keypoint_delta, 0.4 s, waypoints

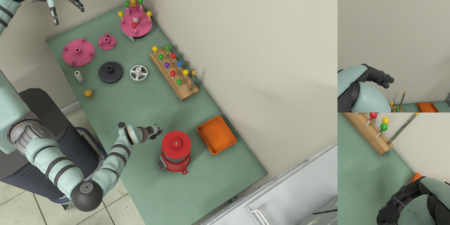R -78 1240 418, 0 100 0, 84 0 54, 25, tips 12 21 104, 18 58 105, 4 59 105. L -346 811 707, 51 53 -68, -81 2 -59, 81, tips 13 10 103, 18 -89 104, 3 -89 105. Camera 1335, 0 92 39, 100 0 0

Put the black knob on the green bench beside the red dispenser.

R496566501513500511488499491t502516496i499489497m500494498 L500500500500500500500500500
